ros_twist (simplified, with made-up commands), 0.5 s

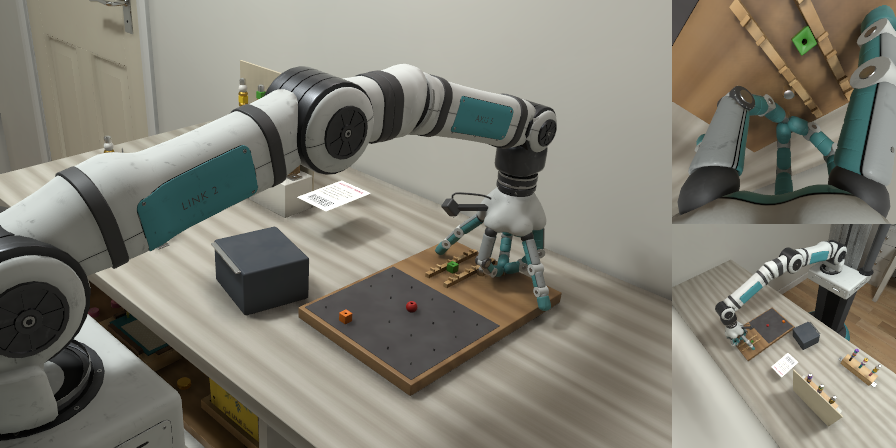R 802 -59 28, 0 0 -100, 100 -9 0, 7, tips 0 -12 133, 104 -34 136, 7 10 133, -6 8 132, -106 -34 135. Base. Camera -111 -565 622, 64 62 -46, 71 -70 3

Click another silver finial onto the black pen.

twist: {linear: {x: -0.077, y: 0.113, z: 0.114}, angular: {x: 0.00, y: 0.00, z: 0.02}}
gripper: {position: 0.000}
thumb: {thumb_x: 0.000, thumb_y: 0.002, thumb_z: 0.000}
index: {index_x: -0.019, index_y: 0.006, index_z: 0.012}
middle: {middle_x: 0.000, middle_y: 0.000, middle_z: 0.000}
ring: {ring_x: 0.000, ring_y: 0.000, ring_z: 0.000}
little: {little_x: 0.012, little_y: 0.004, little_z: 0.008}
cmd_vel: {linear: {x: 0.000, y: 0.000}, angular: {z: 0.000}}
